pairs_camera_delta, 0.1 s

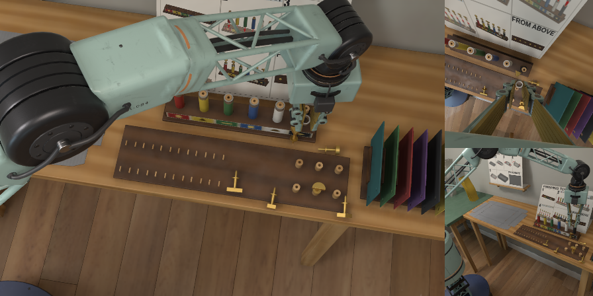R 179 -59 1218, 0 36 93, 100 -4 2, 20. Base. Camera 1278, 0 -35 -94

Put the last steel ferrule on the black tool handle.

position x=+6 y=-24 z=+16 rotation rx=+2.5 ry=-0.9 rz=-2.4 grip=-20 | base forward=+0 left=+0 turn_left=+0.0
